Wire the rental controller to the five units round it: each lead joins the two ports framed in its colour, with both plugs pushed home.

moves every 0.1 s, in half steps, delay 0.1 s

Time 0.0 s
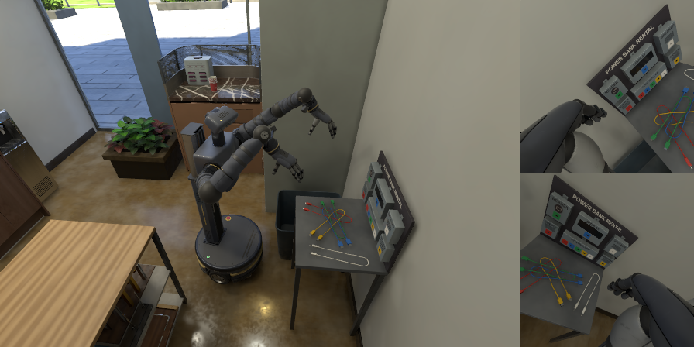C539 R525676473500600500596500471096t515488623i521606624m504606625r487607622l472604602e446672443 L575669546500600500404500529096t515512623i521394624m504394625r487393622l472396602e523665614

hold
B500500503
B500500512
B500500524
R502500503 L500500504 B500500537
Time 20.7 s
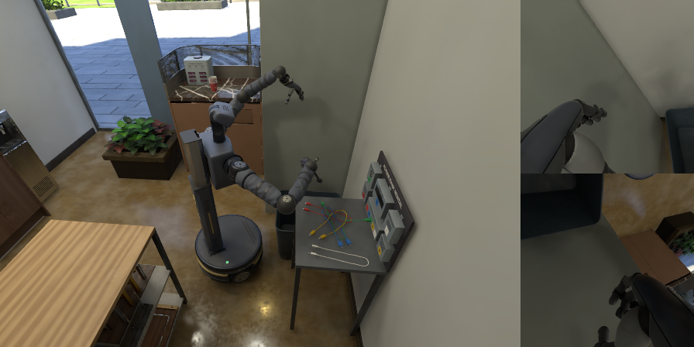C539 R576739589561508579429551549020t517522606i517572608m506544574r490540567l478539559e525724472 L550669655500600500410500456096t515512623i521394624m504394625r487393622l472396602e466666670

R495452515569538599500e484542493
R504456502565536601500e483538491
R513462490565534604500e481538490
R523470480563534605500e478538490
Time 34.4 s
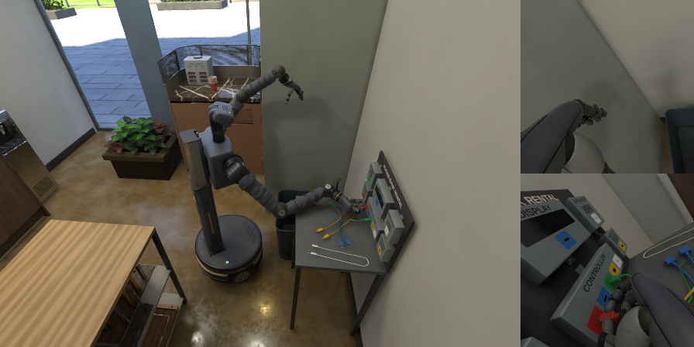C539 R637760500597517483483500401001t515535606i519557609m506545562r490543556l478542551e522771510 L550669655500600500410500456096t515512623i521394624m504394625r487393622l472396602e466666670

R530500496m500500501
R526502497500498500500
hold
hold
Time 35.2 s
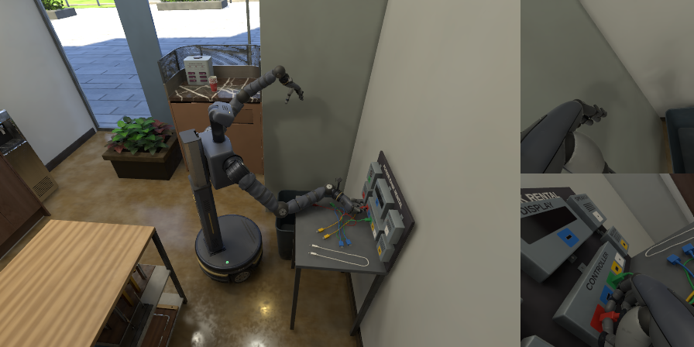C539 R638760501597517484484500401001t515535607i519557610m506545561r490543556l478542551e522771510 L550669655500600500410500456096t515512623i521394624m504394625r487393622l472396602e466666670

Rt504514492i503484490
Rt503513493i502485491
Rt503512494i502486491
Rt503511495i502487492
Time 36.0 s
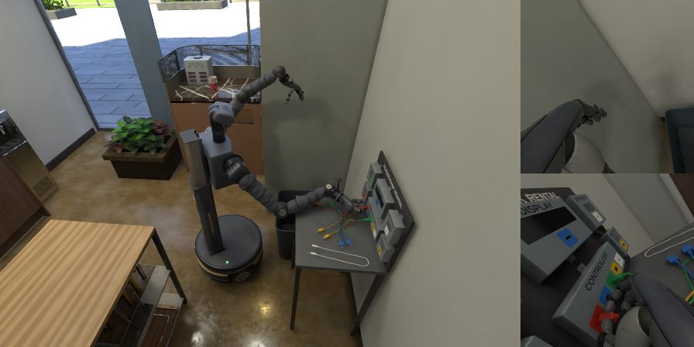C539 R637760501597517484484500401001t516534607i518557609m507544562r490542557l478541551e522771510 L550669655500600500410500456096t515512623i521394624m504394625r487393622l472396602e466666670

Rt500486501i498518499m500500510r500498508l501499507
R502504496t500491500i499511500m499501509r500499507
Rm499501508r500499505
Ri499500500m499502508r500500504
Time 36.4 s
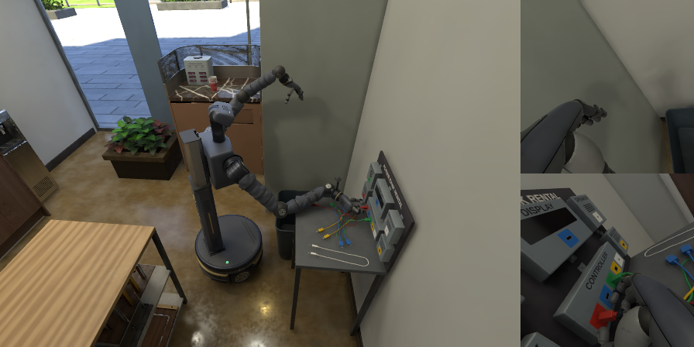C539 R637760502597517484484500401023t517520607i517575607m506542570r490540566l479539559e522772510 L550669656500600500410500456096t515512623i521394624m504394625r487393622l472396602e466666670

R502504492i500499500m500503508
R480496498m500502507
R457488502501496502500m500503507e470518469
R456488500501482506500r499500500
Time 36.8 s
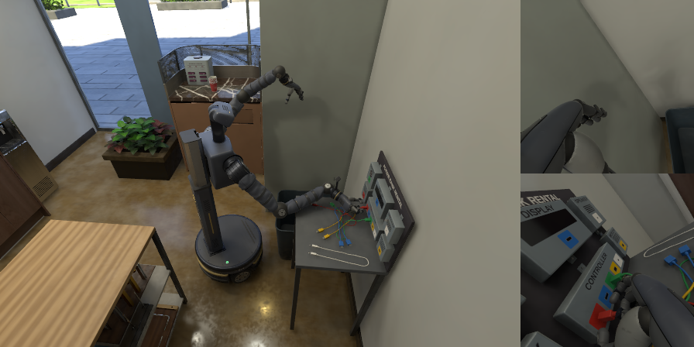C539 R634759502597518484484500401024t517520606i517574608m506543577r490540569l479540559e519774507 L550669656500600500410500456096t515512623i521394624m504394625r487393622l472396602e466666670

R468486500501466513500m500500498r500500498
R471488503499450519500m500499496
R470490504499440522500m500499496e447478388
R469492506495434524500r500500499e450454377
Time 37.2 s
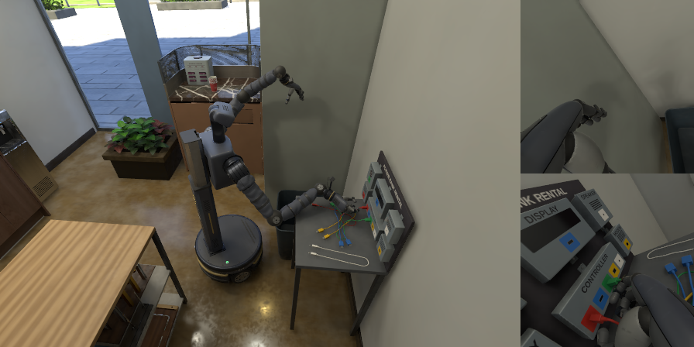C539 R626757503595528511512500401024t517520606i517574608m506544576r490540567l479539559e508773489 L550669655500600500410500456096t515512623i521394624m504394625r487393622l472396602e466666670

R469492511491432524500e455432378
R470494513488432523500e459410385 L498500501
R472498512487432521500e468388393 L499500503
R474500515484434521500
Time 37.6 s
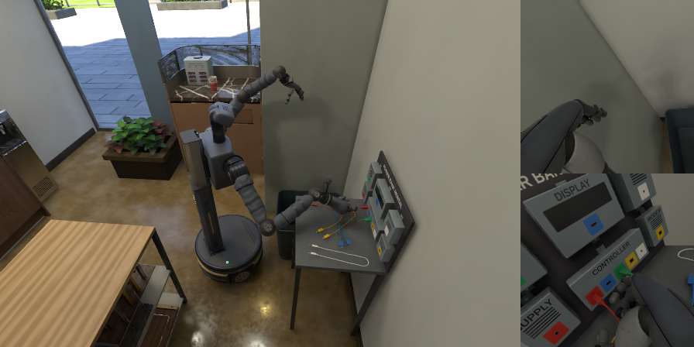C539 R619757507573545551558499418024t517520606i517574608m506544575r490540567l479539559e500756465 L550669655500600500410500456096t515512623i521394624m504394625r487393622l472396602e466666670

R475504517483434519500
R481504515483440514500
R486506515482446513500e515394478 L500500500
R487506514483450510500e520430495
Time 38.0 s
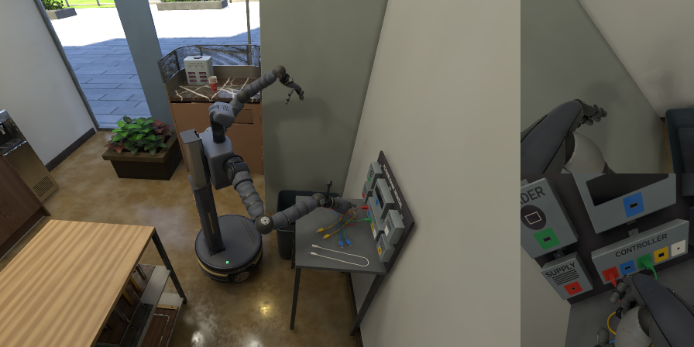C539 R613758512538560570588499452024t517520606i517574608m506544575r490540567l479539559e501730454 L550669655500600500410500456096t515512623i521394624m504394625r487393622l472396602e466666670

R489508513485454506500e521462504
R490508510486458504500e518490508
R488510511483456503500e521530516
R487516517480450502500e529564530
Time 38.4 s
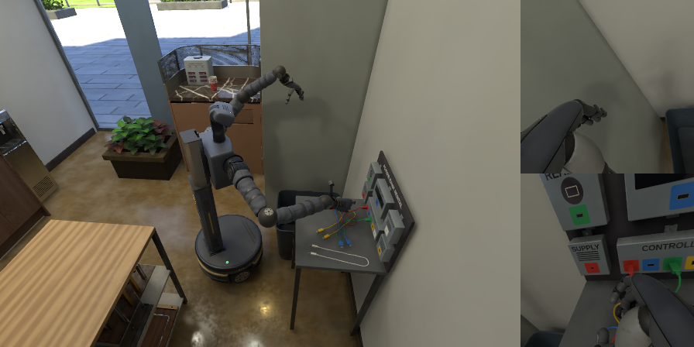C539 R609761514512570571599500483024t517520606i517574608m506544575r490540567l479539559e505727456 L550669655500600500410500456096t515512623i521394624m504394625r487393622l472396602e466666670

R488520523478442499500
R491524524477438497500
R493526520476440495500
R496522514481450495500
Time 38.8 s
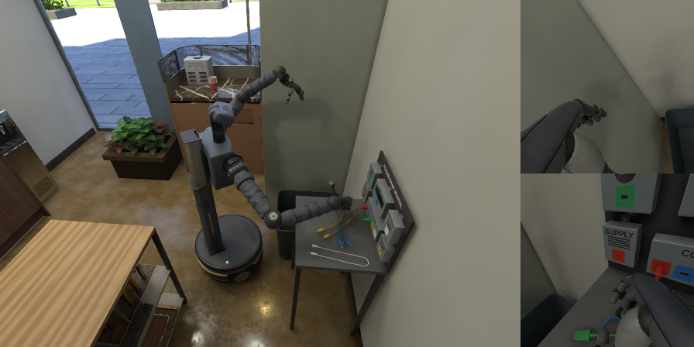C539 R606766518485580558597500525024t517520606i517574608m506544575r490540567l479539559e515740466 L550669655500600500410500456096t515512623i521394624m504394625r487393622l472396602e466666670

R497516506485462495500
R498510501493478495500
hold
hold
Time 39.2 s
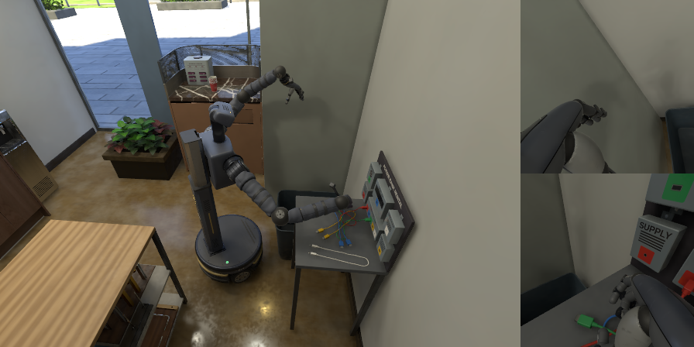C539 R605769519476585546588500547024t517520606i517574608m506544575r490540567l479539559e519742471 L550669655500600500410500456096t515512623i521394624m504394625r487393622l472396602e466666670

hold
R490524519486508496500t500503500i500496500
R480550537476512491500t500504500i500495500
R479556535483508491500i500495500
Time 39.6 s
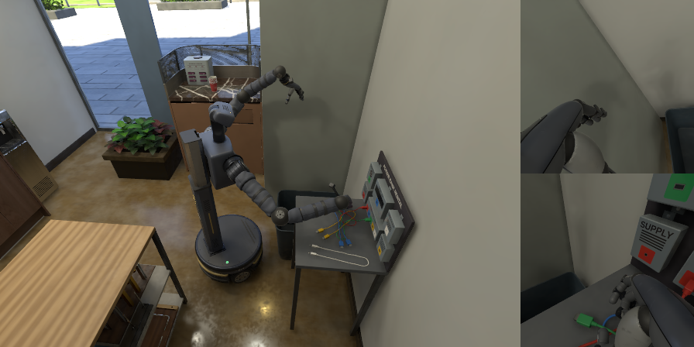C539 R604773521479588541590501544021t517521606i517572608m506544575r490540567l479539559e516742469 L550669655500600500410500456096t515512623i521394624m504394625r487393622l472396602e466666670

R487546521t500503500i500495500
R496534509t500503500i500495500
R500520504i500495500
R500508500t501503500i501495500
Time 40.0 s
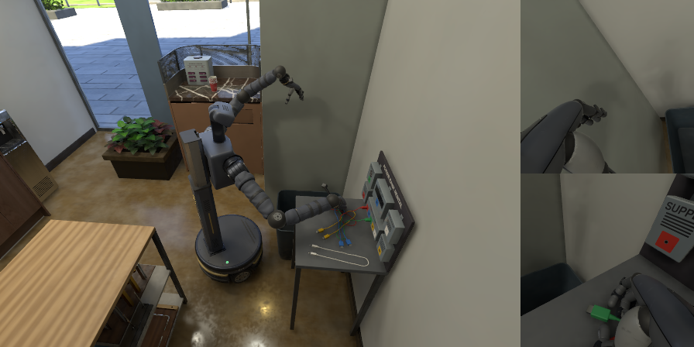C539 R602782525482591538591500542014t517526606i517566608m506544575r490540567l479539559e515744468 L550669655500600500410500456096t515512623i521394624m504394625r487393622l472396602e466666670

Rt501503500i501495500
Rt500504500i500495500
Rt500504500i500495500
Rt500504500i501495500
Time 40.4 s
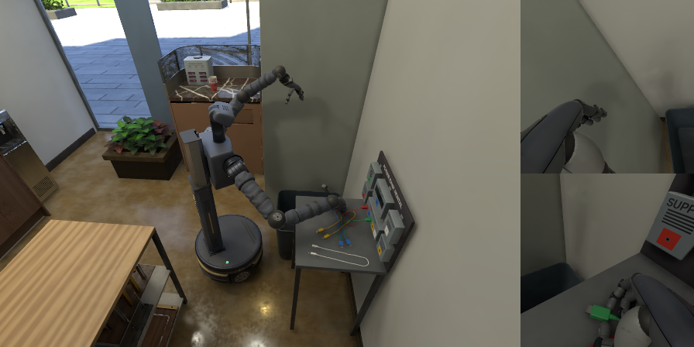C539 R602782525482591538591500542008t518529606i518560608m506544575r490540566l479539559e515744468 L550669655500600500410500456096t515512623i521394624m504394625r487393622l472396602e466666670

Rt500501500i500499500
Rt500505498i501495497m500500498r500500498l500500499
Rt501510496i502490495m500500497r500500497l500500497
Rt501511495i502489494m500500497r500500497
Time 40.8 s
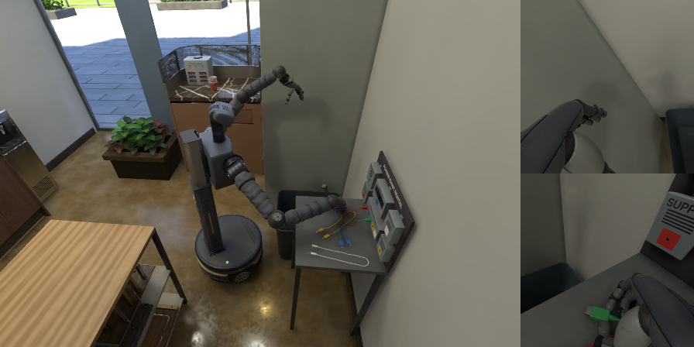C539 R602782525482591538591500542005t518531607i518558608m506544573r490540565l479540559e515744468 L550669655500600500410500456096t515512623i521394624m504394625r487393622l472396602e466666670

Rt500509496i501490495m500500497r500500497l500500497
R501498502500502500500t500511495i501488494m500500497r500500497
R500484500500508500500t501512494i503487493m500500497r500500497l501501498
R500468500500516500500t501510495i503488494m500500497r500500497l501501498
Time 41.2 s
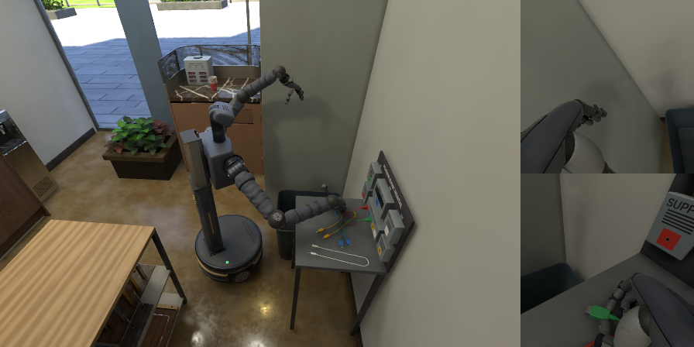C539 R602782525483591538591500541004t518532607i518559609m506544569r490540562l479540555e514743467 L550669655500600500410500456096t515512623i521394624m504394625r487393622l472396602e466666670

R502456499502528499500t500506497i501491496m500500497r500500497l500501498
R502454499503536501500t500505497i497492496m500500497l500500498
R502452499503542501500i498492496m500500497r500501498l500500498
R504452500503546501500t500506497i500491495m500500497l500501498
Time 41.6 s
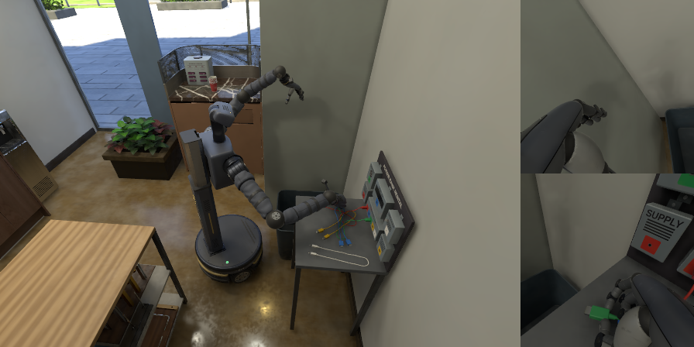C539 R602773525491590542598500520004t518532607i519559609m506544566r490540558l479541553e512736462 L550669655500600500410500456096t515512623i521394624m504394625r487393622l472396602e466666670

R506454499503548501500m500501498
R507454500503548501500t500507496i502490494r499501499
R507454500503548501500t500508496i502489494
R510454501503548498500t500509495i503488493r499501499
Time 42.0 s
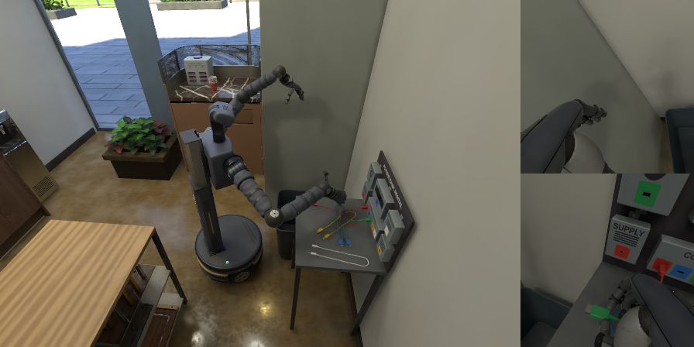C539 R604763525506590544599500486005t518532607i518559609m506545563r490541557l478542551e512732461 L550669655500600500410500456096t515512623i521394624m504394625r487393622l472396602e466666670

R512456500503548498500t500511494i503487492r500502499
R513456502503548501500t500512493i502486491
R514456501502548499500i499486492
R517456502502548499500i497487492
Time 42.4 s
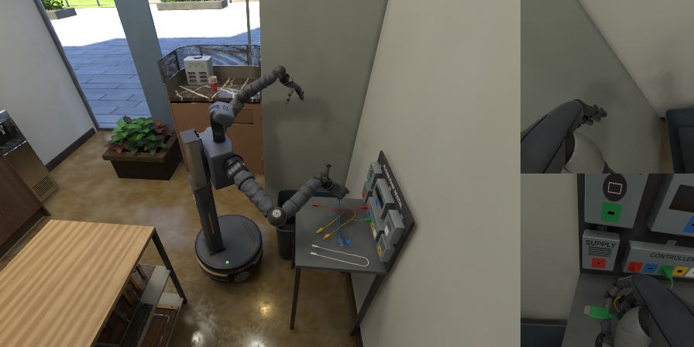C539 R608753525522589541588500452004t516532607i524558609m506545563r490543556l478542551e518737467 L550669655500600500410500456096t515512623i521394624m504394625r487393622l472396602e466666670

R517458502502548499500
R518458503502548499500
R520460502501548497500
R523460503501548497500
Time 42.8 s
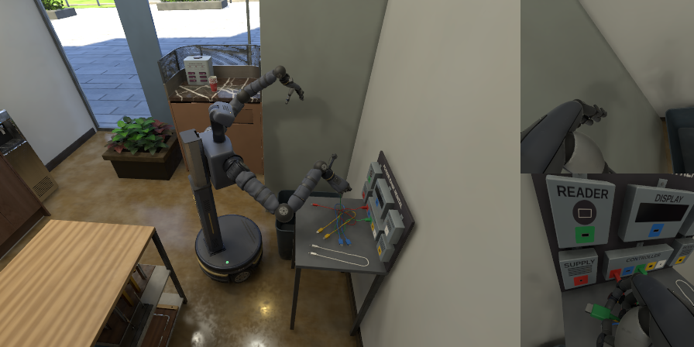C539 R612744525536588532565500424004t516533607i519559609m506545563r490543556l478542551e528740480 L550669655500600500410500456096t515512623i521394624m504394625r487393622l472396602e466666670

R524462502501548497500
R527464503501546497500e545482566
R529466502501546497500e543474567
R532468500501548497500e542470573
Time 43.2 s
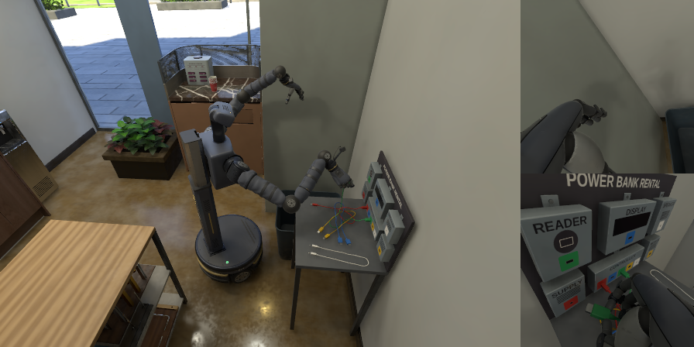C539 R618736524547586518535500406004t516533607i519559609m506545563r490543556l478542551e537736494 L550669655500600500410500456096t515512623i521394624m504394625r487393622l472396602e466666670

R533472502501546497500e539466575
R536478502499544498500e533450564
R535484501499540498500e524446553
R530488499499534498500t502507496i502489494m500500499e519456553
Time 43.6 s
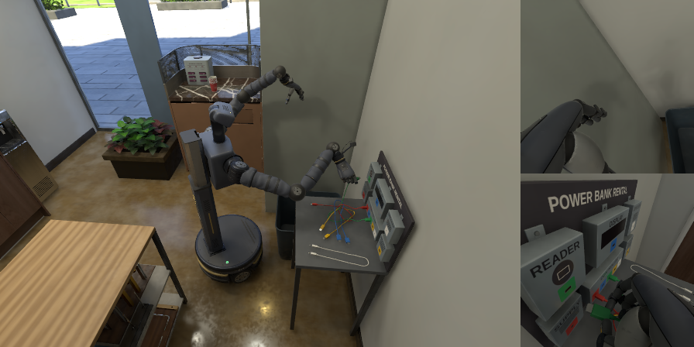C539 R626731524551586501502500400004t516533607i519559609m506545563r490543556l478542551e544727508 L550669655500600500410500456096t515512623i521394624m504394625r487393622l472396602e466666670

R516494500499520498500t501506497i501490495
Rt501505497i500491495
Rt501504497i500492495
hold
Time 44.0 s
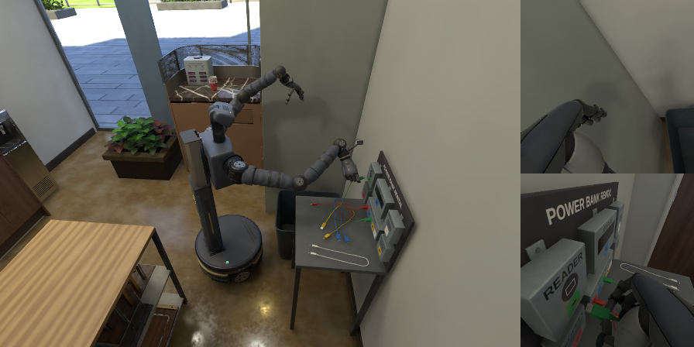C539 R629730524552585494490500401004t517532607i518559609m506545562r490543556l478542551e545724513 L550669655500600500410500456096t515512623i521394624m504394625r487393622l472396602e466666670

R500500500i502491495
hold
R504500500499502505500
R511502498498504517500
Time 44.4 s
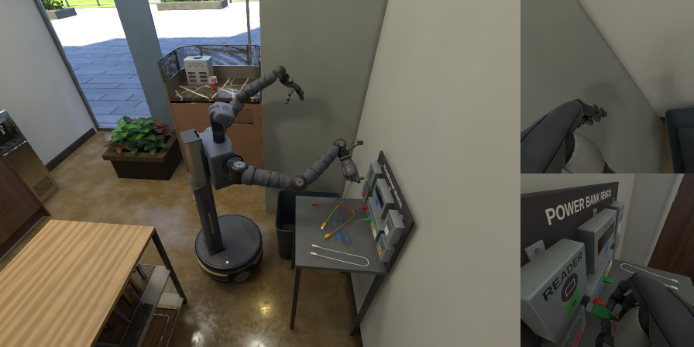C539 R629730524551586494490499401004t517532607i518559609m506545562r490543556l478542551e546723514 L550669655500600500410500456096t515512623i521394624m504394625r487393622l472396602e466666670

R516502500496506525500
R518500499495506528500t500505497
R513500499494506522500
Rt500506497i502489495
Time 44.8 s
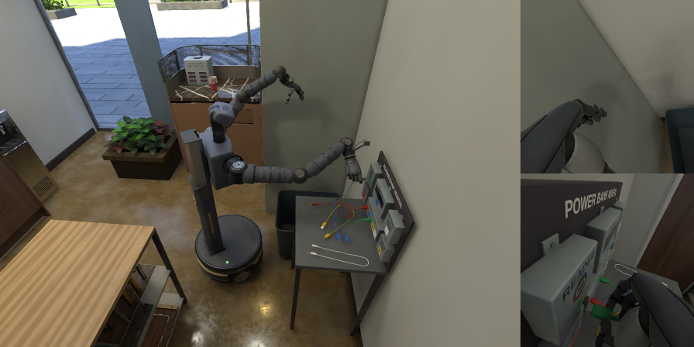C539 R632731523535593490486495401004t517532607i519559609m506545562r490543556l478542551e547713528 L550669655500600500410500456096t515512623i521394624m504394625r487393622l472396602e466666670

Rt500505497i502491495
Rt500504498i501491496
hold
hold
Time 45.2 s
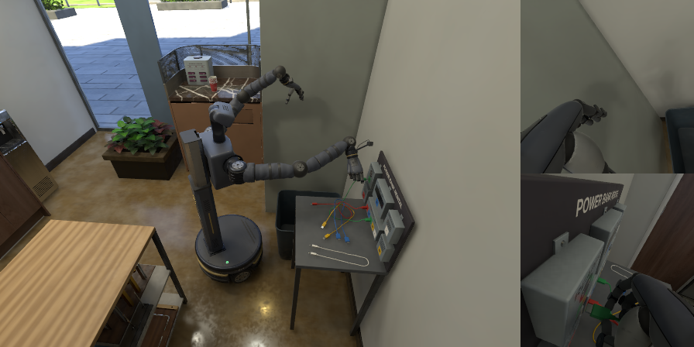C539 R632731523533594488485493401004t516532607i519559609m506545562r490543556l478542551e547712528 L550669655500600500410500456096t515512623i521394624m504394625r487393622l472396602e466666670

R504500500498504501500
R507502496496510500500
R508500498
R506498499t500504497
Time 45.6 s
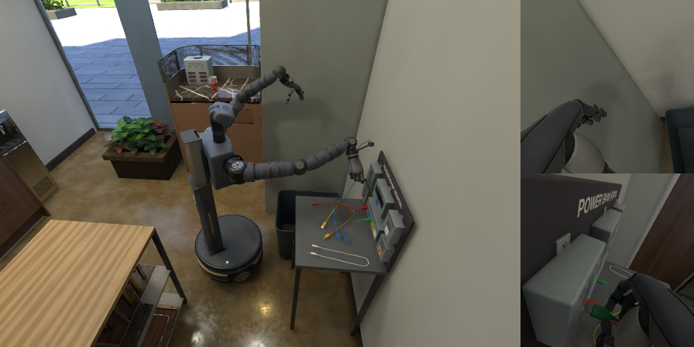C539 R633731522532594485481491402004t516532607i518559609m506545562r490543556l478542551e547708535 L550669655500600500410500456096t515512623i521394624m504394625r487393622l472396602e466666670

R507498500
R506498499e488458546
Rt500505497i501491495e490468536
Rt501506497i502489494
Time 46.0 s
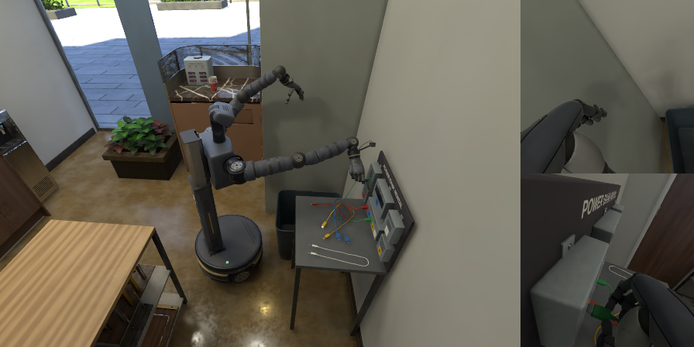C539 R634731522532594485481491402004t515532607i518559609m506545562r490543556l478542551e545701542 L550669655500600500410500456096t515512623i521394624m504394625r487393622l472396602e466666670

R503502501t501507496i502488493e502506492
R502500499t502508495i503487492e504514484
R500498500t502510495i503486492e504510486
R498496501t502511494i503485491e505506493
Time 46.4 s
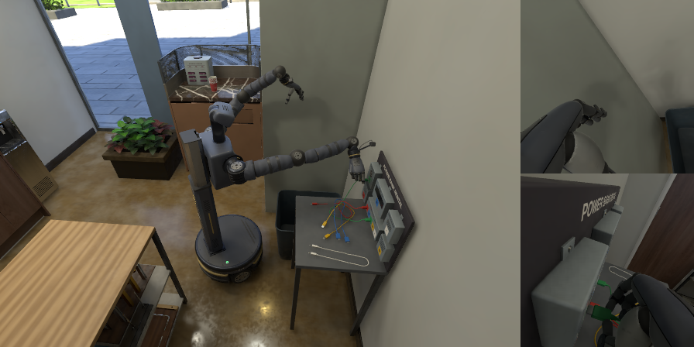C539 R634731522532593485481491402004t515533607i520559609m506545562r490543556l478542551e545703540 L550669655500600500410500456096t515512623i521394624m504394625r487393622l472396602e466666670

Rt501510495i500487493
R498498501t502508495i501488493
Rt502505497i502491495
Rt502504498i502492496
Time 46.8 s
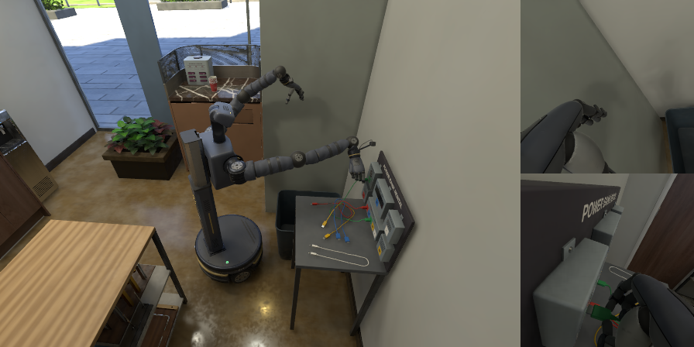C539 R634730522532593485481491402004t515532607i518558609m506545562r490543556l478542551e545703539 L550669655500600500410500456096t515512623i521394624m504394625r487393622l472396602e466666670

hold
hold
R503500501499500498500t501505497i501491495
R503500501500500496500t501506496i501490494
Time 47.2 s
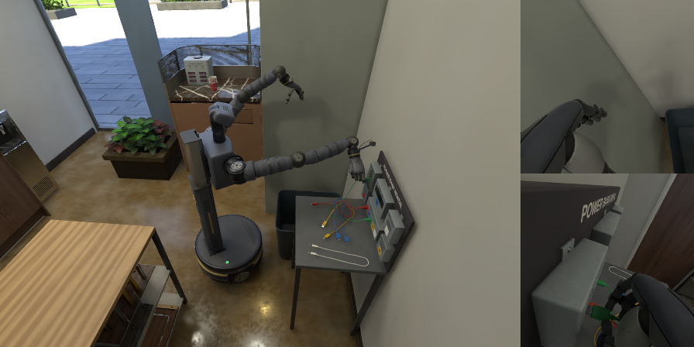C539 R634730522532593485481491402004t516532607i519559609m506545562r490543556l478542551e545703540 L550669655500600500410500456096t515512623i521394624m504394625r487393622l472396602e466666670

R503498501500500493500t501507496i502489494
R502500499500500493500t501509495i502487492
Rt501507496i502489493
Rt502508496i503488493
